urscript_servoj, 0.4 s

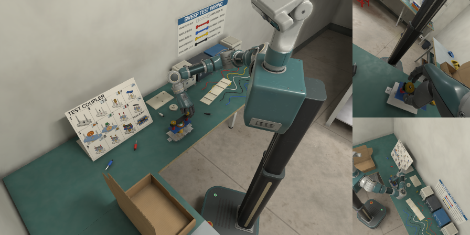R joints 38 48 -57 90 92 -95 -112, 390 -202 132, 0 0 -100, -82 58 0, 39, tips 15 19 124, 24 73 125, 6 74 125, -10 40 66, -22 39 60. Torso joints 873. Base. Camera 167 746 1113, 20 -66 -72, -96 -29 0
servoj([0.6550, 0.8461, -0.9917, 1.5702, 1.6059, -1.6508, -1.9517])
rq_move(151)
set_thumb([0.015, 0.019, 0.124])
set_index([0.024, 0.073, 0.125])
set_middle([0.006, 0.074, 0.125])
set_ring([-0.010, 0.040, 0.066])
set_little([-0.022, 0.039, 0.060])
set_torso([0.873])
set_base([0.000, 0.000, 0.0000])

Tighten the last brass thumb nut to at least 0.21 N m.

servoj([0.6532, 0.8444, -0.9909, 1.5696, 1.6053, -1.6476, -1.9459])
rq_move(184)
set_thumb([0.015, 0.026, 0.124])
set_index([0.023, 0.068, 0.125])
set_middle([0.006, 0.066, 0.125])
set_ring([-0.010, 0.040, 0.065])
set_little([-0.021, 0.039, 0.059])
set_base([0.000, 0.000, 0.0003])
